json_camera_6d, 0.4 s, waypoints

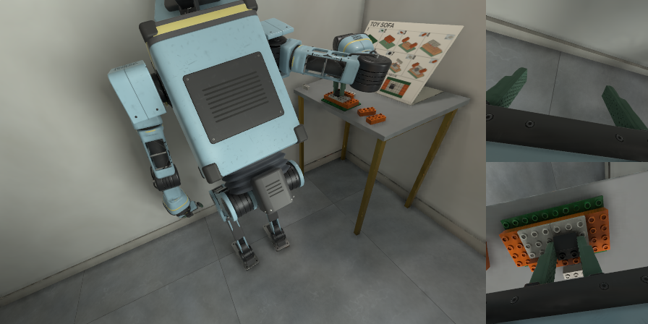R 459 -337 1041, 18 75 63, -40 -53 75, 30. L -308 300 1342, 14 29 95, 86 -51 3, 110. Base. Camera 1251, -18 -76 -63
{"right": {"position": [0.459, -0.337, 1.041], "rotation": [-0.896, 0.391, -0.209, -0.405, -0.528, 0.747], "gripper": 0.030}, "left": {"position": [-0.308, 0.300, 1.342], "rotation": [-0.496, -0.807, 0.321, 0.857, -0.514, 0.032], "gripper": 0.110}, "base": [0.000, 0.000, 0.000]}

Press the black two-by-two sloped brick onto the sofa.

{"right": {"position": [0.459, -0.337, 1.041], "rotation": [-0.898, 0.383, -0.217, -0.405, -0.527, 0.747], "gripper": 0.045}, "left": {"position": [-0.308, 0.301, 1.341], "rotation": [-0.495, -0.807, 0.321, 0.858, -0.513, 0.033], "gripper": 0.110}, "base": [-0.001, 0.000, 0.000]}
